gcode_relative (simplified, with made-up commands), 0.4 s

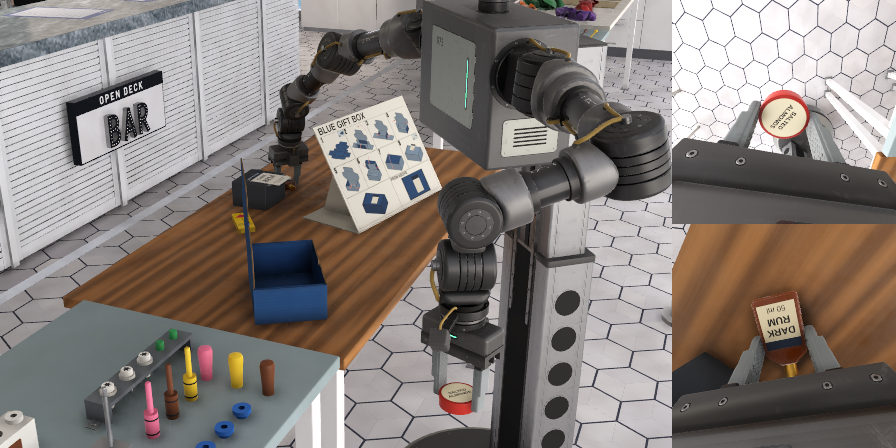R 294 -835 18, 4 -21 -98, -98 -18 0, 50. L 365 612 198, 0 0 -100, 52 -85 0, 57. Base. Camera 832 1615 924, -25 -89 -39, -96 27 -1

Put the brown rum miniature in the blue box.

T1 G91 G1 X0.0 Y-0.5 Z51.6 A0.0 B0.0 C0.0 S45.7
T2 G91 G1 X0.0 Y0.0 Z0.0 A0.0 B0.0 C0.0 S53.7
